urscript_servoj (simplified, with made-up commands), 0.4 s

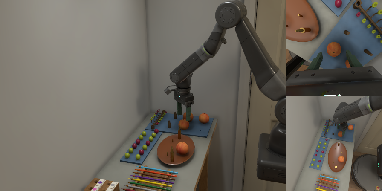R joints 11 43 89 0 48 -56, 532 -154 84, 0 0 -100, 72 -70 0, 72. Torso joints 457. Camera 183 1209 703, 36 -87 -34, -93 -37 -5
servoj([0.1835, 0.7510, 1.5526, -0.0029, 0.8387, -0.9836])
rq_move(89)
set_torso([0.457])

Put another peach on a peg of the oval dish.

servoj([0.1807, 0.7944, 1.5620, -0.0029, 0.7863, -0.9803])
